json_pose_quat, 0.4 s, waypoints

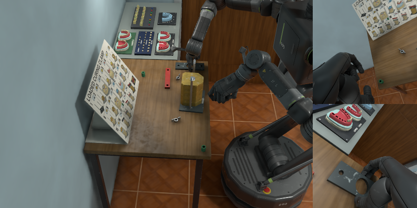R 431 -317 15, 0 -2 -100, -23 -97 2, 48, tips 15 13 124, 24 77 125, 7 77 125, -10 41 59, -21 41 54. L 429 221 254, 0 -1 -100, -100 0 0, 18, tips 17 -24 107, 17 -70 107, 6 -44 74, -10 -40 66, -21 -39 59. Base. Camera 804 1169 1219, -9 -71 -70, -99 15 -3
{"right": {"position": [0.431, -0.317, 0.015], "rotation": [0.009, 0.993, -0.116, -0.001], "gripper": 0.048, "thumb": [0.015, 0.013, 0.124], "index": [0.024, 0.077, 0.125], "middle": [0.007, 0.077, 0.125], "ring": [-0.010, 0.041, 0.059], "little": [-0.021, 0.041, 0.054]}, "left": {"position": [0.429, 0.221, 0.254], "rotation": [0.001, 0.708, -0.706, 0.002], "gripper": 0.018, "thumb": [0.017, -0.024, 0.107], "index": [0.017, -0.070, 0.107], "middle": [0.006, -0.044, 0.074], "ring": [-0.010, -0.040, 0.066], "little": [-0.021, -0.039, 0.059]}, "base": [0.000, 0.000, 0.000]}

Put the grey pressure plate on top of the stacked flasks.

{"right": {"position": [0.431, -0.317, 0.025], "rotation": [0.014, 0.994, -0.110, 0.000], "gripper": 0.034, "thumb": [0.017, 0.040, 0.119], "index": [0.023, 0.064, 0.123], "middle": [0.006, 0.065, 0.122], "ring": [-0.010, 0.042, 0.056], "little": [-0.021, 0.041, 0.052]}, "left": {"position": [0.430, 0.220, 0.254], "gripper": 0.019, "index": [0.017, -0.070, 0.108]}}
